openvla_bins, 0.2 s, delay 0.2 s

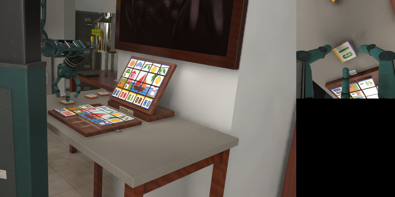R -387 -13 1403, -7 97 24, 97 12 -21, 74, tips 0 -45 153, 39 23 152, -39 22 153. Base. Camera 1195, 6 -97 -24

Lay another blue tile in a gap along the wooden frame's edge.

127 140 131 128 128 128 116 128 129 128 126 127 127 129 127 128 128 128 128
